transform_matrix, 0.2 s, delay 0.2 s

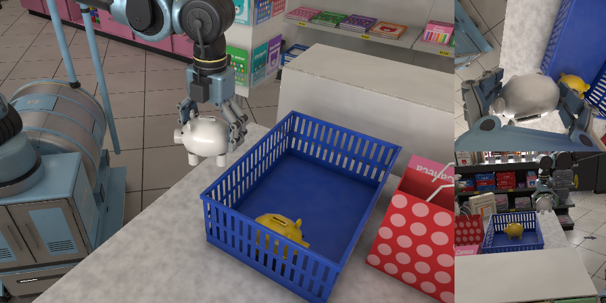R 624 626 962, 0 1 -100, 69 73 1, 109. Camera 1239 546 1392, -78 14 -61, 17 98 1
matrix: -0.727 0.687 0.002 0.624 0.687 0.727 0.008 0.626 0.004 0.007 -1.000 0.962; gripper: 0.109

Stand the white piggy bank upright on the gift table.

matrix: -0.896 0.444 0.003 0.620 0.444 0.896 0.006 0.601 0.000 0.006 -1.000 0.944; gripper: 0.100
